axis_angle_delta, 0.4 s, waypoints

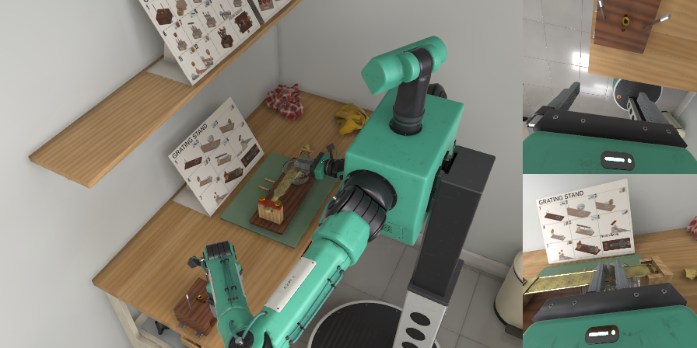R 513 -297 113, 98 6 -16, 6 -100 1, 18. L 378 406 201, -1 0 -100, 1 -100 0, 110. Base. Camera -179 1010 1483, 40 -60 -69, -86 -51 -6

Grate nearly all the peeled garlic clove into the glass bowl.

right position: 0.1 -2.8 -0.3; rotation: -0.03 0.95 -0.31 0.7; gripper: 0.0
left position: 0.0 0.0 0.0
base: 0.0 0.0 0.0
